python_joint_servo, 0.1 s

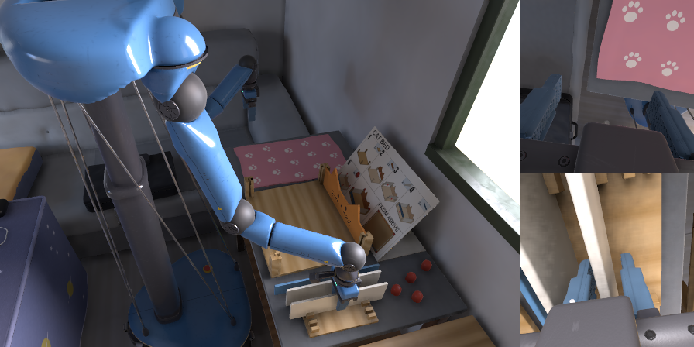R joints 32 12 74 0 -87 -30, 444 -441 56, 0 0 -100, -3 -100 0, 30. L joints 35 4 112 0 -115 -35, 378 426 202, 0 0 -100, 0 -100 0, 94. Torso joints 778. Base. Camera 68 -931 1082, 19 72 -67, 97 -26 0
right.servo_j([0.557, 0.216, 1.294, 0.003, -1.512, -0.525])
right.gripper.move(0.030)
left.servo_j([0.617, 0.067, 1.948, 0.001, -2.010, -0.616])
left.gripper.move(0.094)
torso.move(0.778)
base.move(0.000, 0.000, 0.000)

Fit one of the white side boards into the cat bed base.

right.servo_j([0.557, 0.215, 1.269, 0.003, -1.482, -0.525])
